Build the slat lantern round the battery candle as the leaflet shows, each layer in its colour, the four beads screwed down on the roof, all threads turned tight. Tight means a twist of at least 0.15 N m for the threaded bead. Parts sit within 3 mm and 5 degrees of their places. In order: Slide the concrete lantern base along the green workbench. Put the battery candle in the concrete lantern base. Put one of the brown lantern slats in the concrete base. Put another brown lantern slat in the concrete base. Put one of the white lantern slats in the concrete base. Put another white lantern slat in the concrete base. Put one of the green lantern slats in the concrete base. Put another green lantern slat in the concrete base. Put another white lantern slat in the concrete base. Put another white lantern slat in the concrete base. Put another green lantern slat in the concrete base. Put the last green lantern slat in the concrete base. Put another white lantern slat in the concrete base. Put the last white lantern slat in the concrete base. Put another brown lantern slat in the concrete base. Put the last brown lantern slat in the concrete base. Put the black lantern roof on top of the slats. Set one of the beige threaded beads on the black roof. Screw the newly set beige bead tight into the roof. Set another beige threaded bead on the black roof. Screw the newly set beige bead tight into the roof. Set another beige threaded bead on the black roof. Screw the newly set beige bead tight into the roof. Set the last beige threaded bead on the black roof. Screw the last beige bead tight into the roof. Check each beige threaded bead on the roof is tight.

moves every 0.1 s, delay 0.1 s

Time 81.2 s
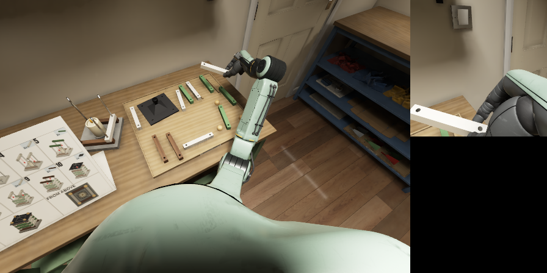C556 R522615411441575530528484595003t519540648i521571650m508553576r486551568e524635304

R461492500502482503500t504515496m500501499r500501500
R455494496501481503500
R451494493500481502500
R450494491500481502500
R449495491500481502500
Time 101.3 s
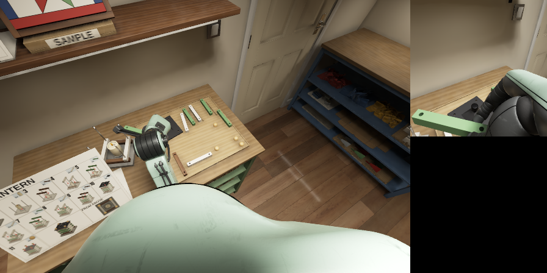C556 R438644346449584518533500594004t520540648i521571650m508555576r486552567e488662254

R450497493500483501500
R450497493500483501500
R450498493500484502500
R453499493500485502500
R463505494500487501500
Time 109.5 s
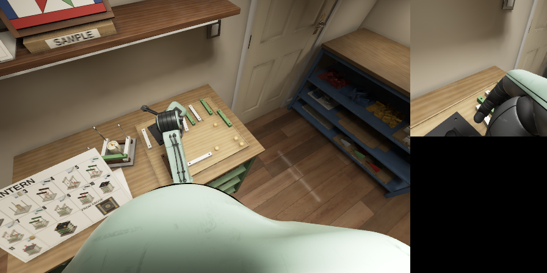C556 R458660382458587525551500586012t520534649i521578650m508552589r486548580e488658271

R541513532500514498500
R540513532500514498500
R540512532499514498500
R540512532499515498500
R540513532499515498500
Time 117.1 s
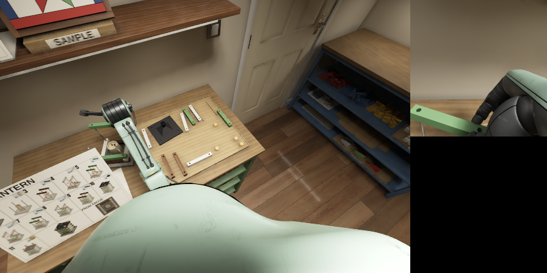C556 R397650367457590497493499600004t520540648i522571650m508554576r486551567e468651280

R500510500
R500507500
hold
hold
hold
R500514499501500500500
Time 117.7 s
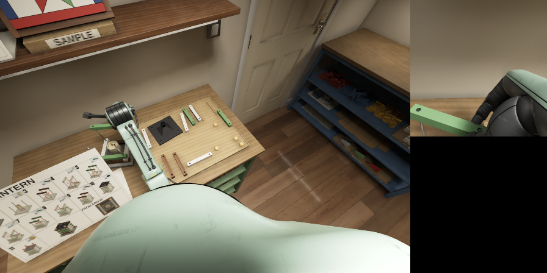C556 R397653367456590497493499600004t521540648i522571651m508554576r486551567e469652279

R500528499501500499500
R499535500
R499536500501500499500
R500535499501500499500
R500531499501500499500
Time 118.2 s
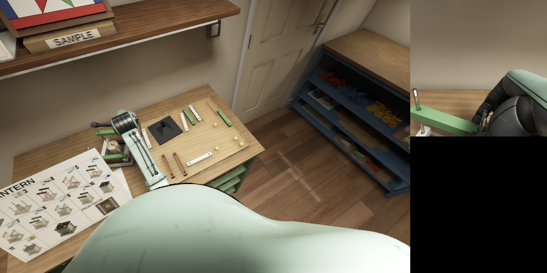C556 R397670367457590498492498600004t521540648i522571651m508554576r486551567e473655272

R500523500
R500515500
R500507500
hold
R500501500
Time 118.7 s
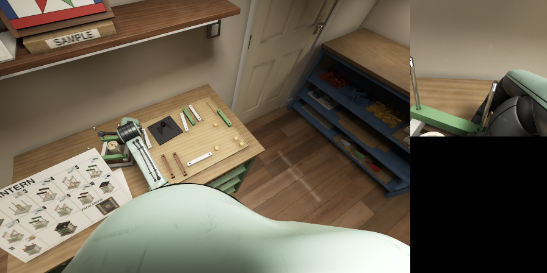C556 R397678367458591499492498600004t521540648i522571650m508554576r486551567e474656270

hold
Rt502512497i501488496
Rt501504499i500496499
Rt500499500i500501500
hold
Rt500499500
Ri500501500
Rt500497500i500503500
Rt500495500i499507500m500498503r500499503
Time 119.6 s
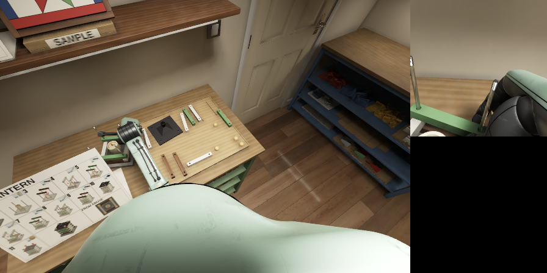C556 R397679366458591499492498600008t520537649i522574651m508554576r486551567e475656270

Ri499505499m500499505r500499506
Rt499499500m500498509r500499506
R500497500t499501500i499500500m500500509r500499507
R503485500r500499506
R505470501m500500503r500499505
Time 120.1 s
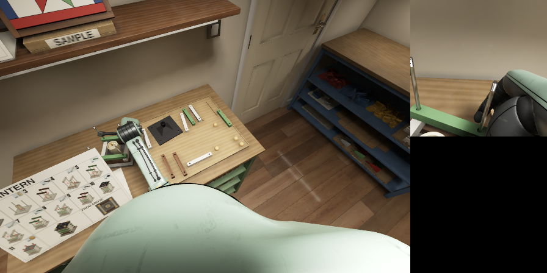C556 R398678366458591499492498600013t520534649i521579650m508552586r486550576e475656270

R505459501m500500503
R505453501
R503449501
R505451500499499499500
R520466497499497499500
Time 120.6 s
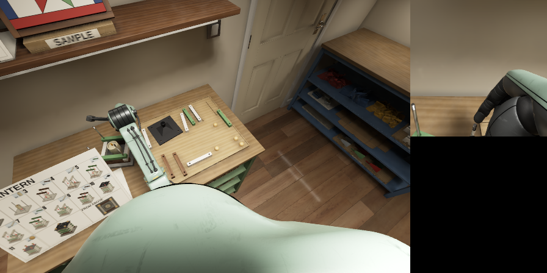C556 R401650367458591499492497600012t520534649i520578650m508552590r487549579e470651279

R536485493499496500500
R547502491499495500500
R551513491499494500500
R551517491499494500500
R550517491499494500500
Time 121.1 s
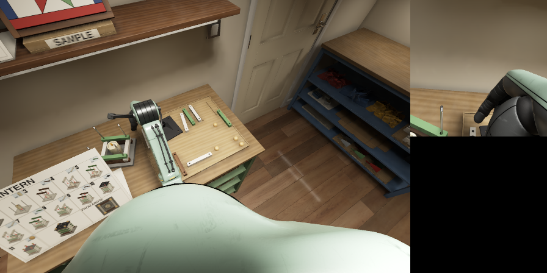C556 R425651362458591495483498598012t520534649i520578650m508552590r487549580e482656274

R550516491499494500500
R550516491499494499500
R550517490499494499500
R550516491500494500500
R550516491499494500500
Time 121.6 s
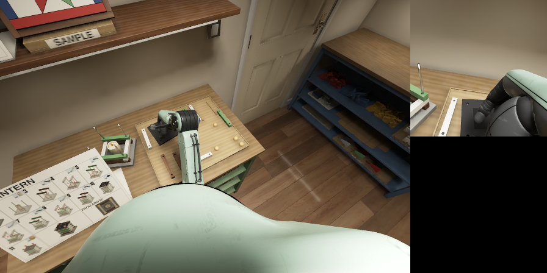C556 R453660357459591490471498596012t520534649i520578650m508552590r487549580e494660265

R550517491499494499500
R550516491499494499500
R550516491499494499500
R550516491499494499500
R550517491499495499500
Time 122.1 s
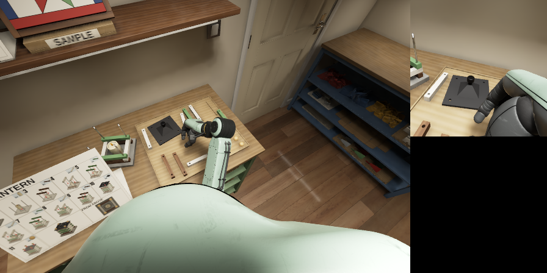C556 R482669351461591484461499592012t520534649i520578650m508552590r487549580e501660261

R550517492499495499500
R547518492499494499500
R535523494499495499500
R521527497
R508518498
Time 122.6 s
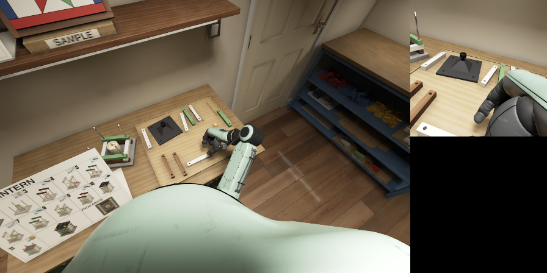C556 R503681347462590480453499588012t520534649i520578650m508552590r487549580e506660262

hold
R500500501
hold
R500502500
R500509500
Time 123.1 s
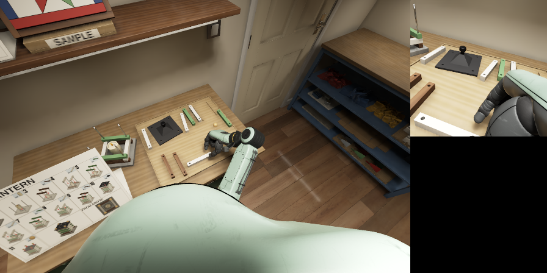C556 R504682347463591480453500588012t520534649i520578650m508552590r487549580e506660262

R500517501500499500500
R499521501
R499520501
R500512500
hold
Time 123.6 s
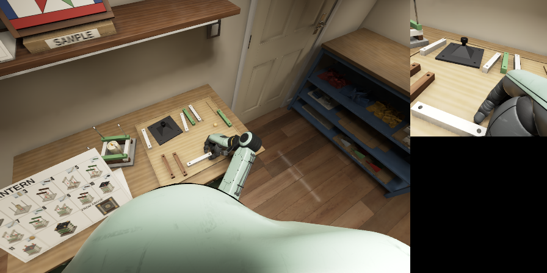C556 R503692348463591480452500588012t520534649i520578650m508552590r487549580e505660260

hold
hold
Rt500503500i501495500
Rt500505500i501494500
Ri501494500
Rt500504500i500494500
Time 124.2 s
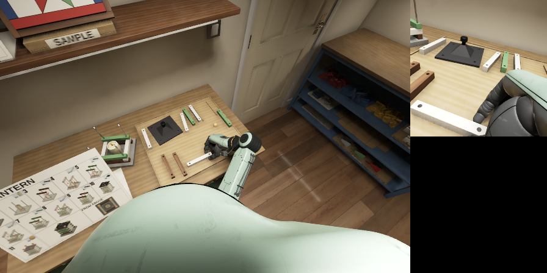C556 R504692348463591480453500588007t520537649i521574651m508552590r487549580e505660260

Rt500501500i500498500
Rt500506498i501493497m500500498r500500499
Rt501513496i502487495m500499496r500500496
Rt502517495i503484494
R499492501t502516495m500500496r500500496
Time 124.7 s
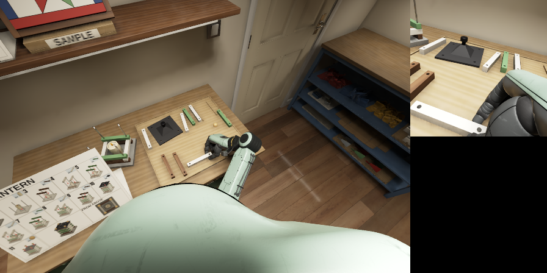C556 R504692348463591480453500588004t519539648i521571650m508552587r487549577e505660260

R497477502500499500500m500500496r500500497
R490467506500496500500m500500496r500500497
R480465511499492500500m500500496r500501497
R471469517499488500500
R464476522500485501500m500500496r500501497
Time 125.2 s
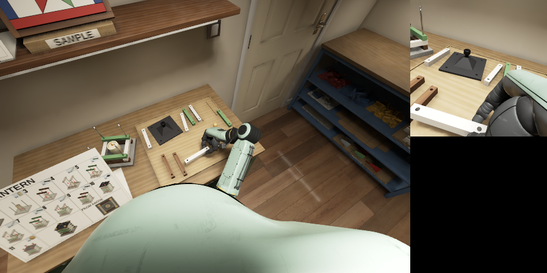C556 R497677351465591476445501583003t519540648i522571650m508552581r487550572e507658270

R459481523499484501500
R457482522499484501500m500501497r500501497
R456482519500484501500
R455482517500485501500
R454483515500485501500
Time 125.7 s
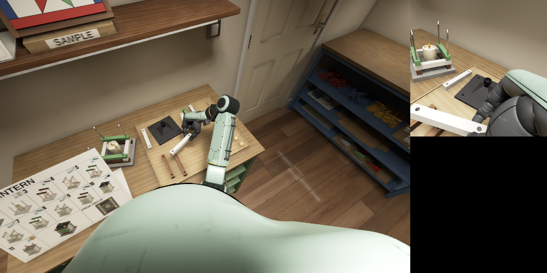C556 R474667362474590466422501562003t519540648i522571650m509553576r486551568e502649290

R454483513500485501500
R453483511500486501500
R452484509500487501500
R452484506500486501500
R452484504500486501500
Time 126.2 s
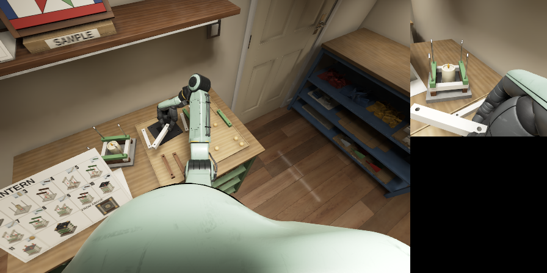C556 R448657368484590458407501538003t519540648i522571650m509553576r486551568e490638306

R452484503500487501500
R452485501500487501500
R451485498501487501500
R451485496501488501500
R451485496500488500500
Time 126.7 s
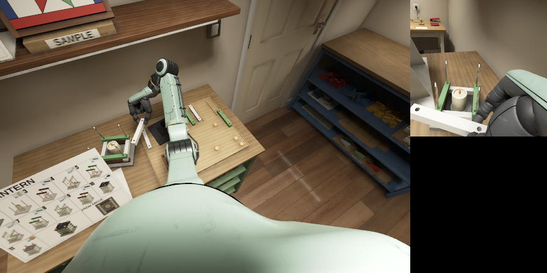C556 R421649368495589455401500512003t519540648i522571650m509553576r486551568e474625317

R452485496500488500500
R458491496500489501500
R469502496500492501500
R482507497500496500500
hold
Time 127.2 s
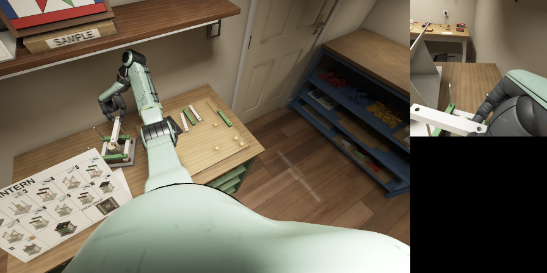C556 R400645366505589454400501491003t519540648i522571650m509553576r486551568e460611322

R500500501501500501500t503515496m500501499r500501499
R501500501
hold
R499501500501501499500
R498501501503502497500
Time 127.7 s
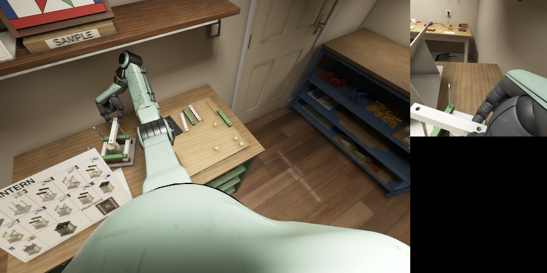C556 R399646366504589455400500491004t520540648i522571650m509554575r486552567e460612321

R498501500503502497500
R499501499503501499500
R500502499
hold
R500502500
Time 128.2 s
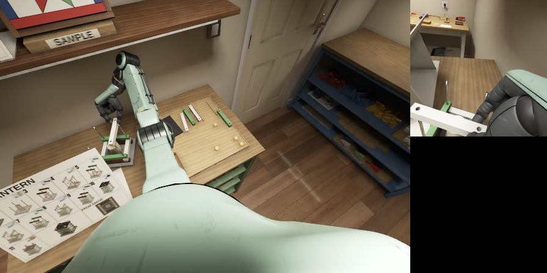C556 R398647366506591459400504493004t520540648i522571650m509554575r486552567e459614320

R500504500
R500507500499500500500
R500509501498500499500
R500507501
R500503500499500500500
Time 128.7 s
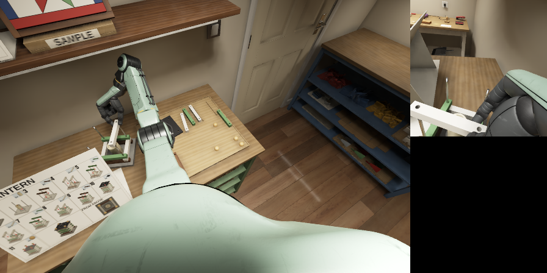C556 R398650366507590457400504493004t520540648i522571650m509554575r486552567e459613320

hold
hold
R500500500502497501500
R500500500503495501500
R500500500504494501500
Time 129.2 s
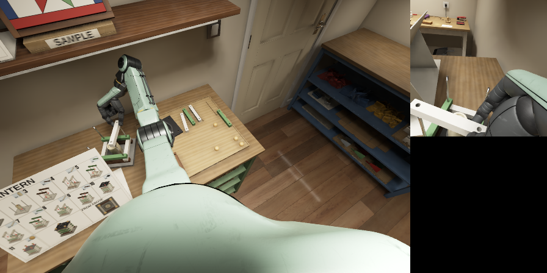C556 R398651366507591459401503490004t520539648i522571650m509554575r486552567e459613320

R500500499504495501500
R500500499503500500500
R501501499502504500500
R501501500501504500500
R500500500500502500500
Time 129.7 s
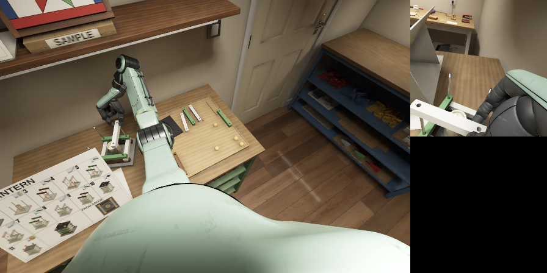C556 R398651366507593464401503489004t520539648i522571650m509554575r486552567e459615319

hold
hold
hold
R500500502495500499500
R500502503492500498500
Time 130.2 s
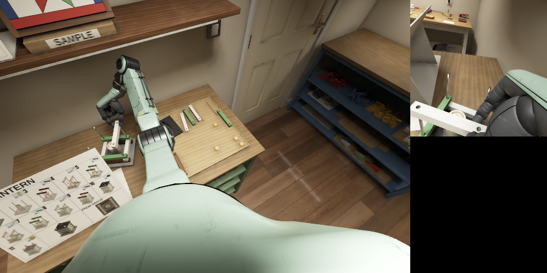C556 R398651366507592461401504490004t520539648i522571650m509554575r486552567e459614320

R499506502495500499500t503516495
R499508501498500500500
R500505500
hold
hold
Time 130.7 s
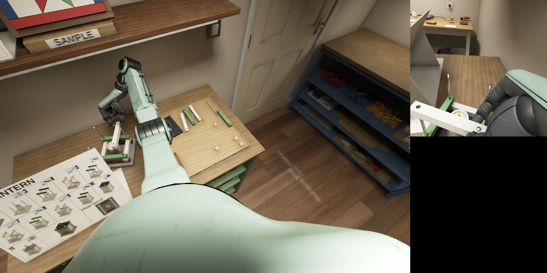C556 R398654366508589456401504490004t520540648i522571650m509554575r486552567e459611321

hold
R500516500501500500500
R500532499502499500500
R500539500502499501500
R500542499
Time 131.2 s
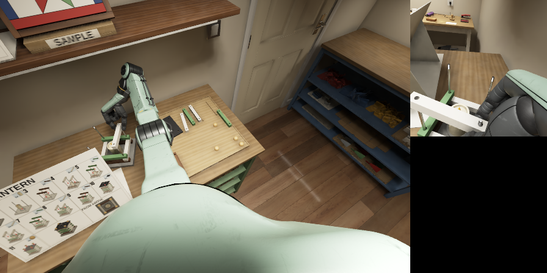C556 R398662367508590458401504489000t523544647i523565648m509554575r486552567e458612321

R499531501t498506498i501494498
R500518501
R500508501t496491503i498510504m499498514r500496513
Ri498506503
R499500502501500500500i498504503
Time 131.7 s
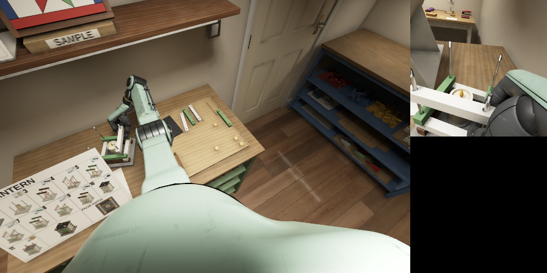C556 R398675366508590458401504489000t520542648i522567650m508552587r487548577e459612321

Ri500497501m500501503
Ri501495500
Rt500505499i500498499
Rt500503499i500503499
Rt500497500i498512501
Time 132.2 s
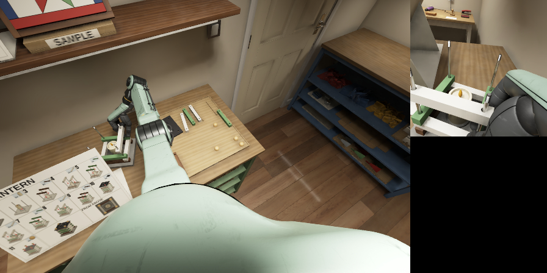C556 R398675366508591459401504489000t520543648i522564650m508553590r486548580e459612321

Rt500492500i498514500
Rt500492500i499511500
Ri499508499
Ri500503500
hold
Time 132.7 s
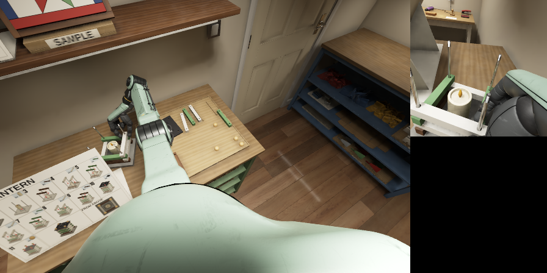C556 R398674366508591459401504489012t520534648i521579650m508553590r486548580e459612321

R500498499
R500487499502499502500i499500500
R501475498504499504500
R502470497504499504500
R502473497503498504500
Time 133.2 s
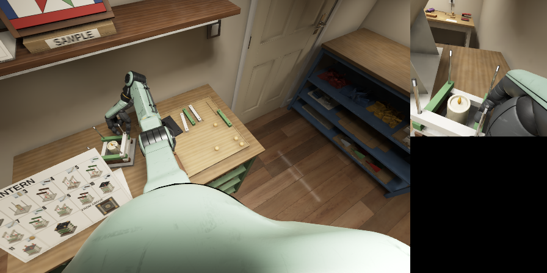C556 R398665366504593463401500488013t520534648i520579650m508553590r486548580e461618317

R501484498
hold
hold
R500500501500500500500
R500499500
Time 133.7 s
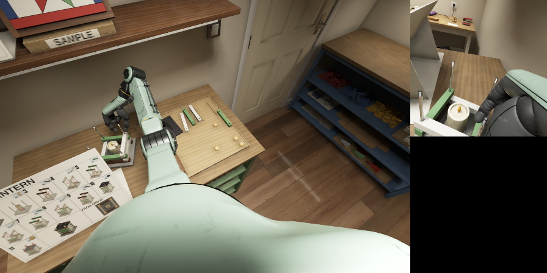C556 R398661365503593465401498486013t520534648i520579650m508553590r486548580e461619316

hold
hold
R500493502
R500479505
R500466507500501500500
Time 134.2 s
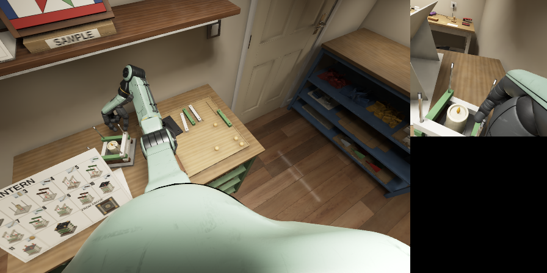C556 R398657366503594465401498486013t520534648i520579650m508553590r486548580e461618318

R502460507500502500500
R508467507500507500500
R516484508499513500500
R522498509499517500500
R524502509499518500500
